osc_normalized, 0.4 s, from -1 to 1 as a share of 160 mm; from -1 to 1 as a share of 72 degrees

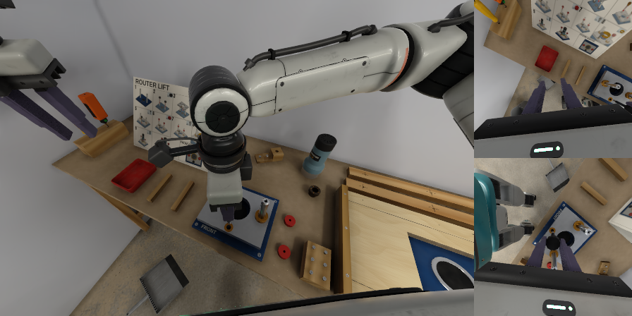R 318 -4 168, 0 0 -100, 100 -1 0, 34. L 462 311 300, 20 2 -98, 9 -100 0, 40. Base. Head -6 47. Camera 149 -8 514, 68 -7 -73, -10 -99 0

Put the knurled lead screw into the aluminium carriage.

[-0.016, 0.013, -0.071, -0.001, -0.005, 0.010, 0.62, 0.000, 0.000, 0.000, 0.000, 0.000, 0.000, 0.37, 0.000, 0.000, 0.000, 0.000, 0.000]
